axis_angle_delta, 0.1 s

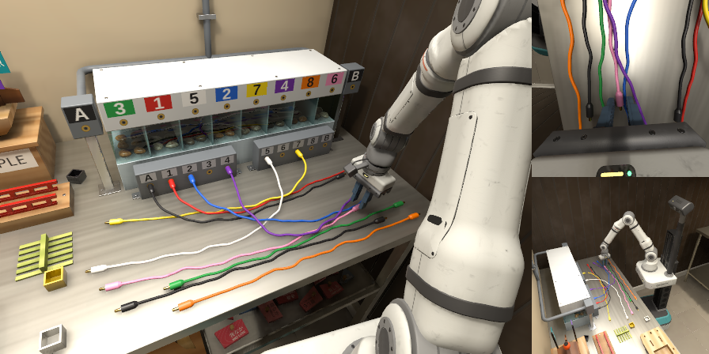R 477 -193 38, 4 2 -100, 96 29 4, 21. Base. Camera -1 259 615, 71 -25 -65, -28 -96 7

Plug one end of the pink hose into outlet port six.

position: -0.5 -0.1 -1.3; rotation: 0.28 -0.94 0.18 5.5
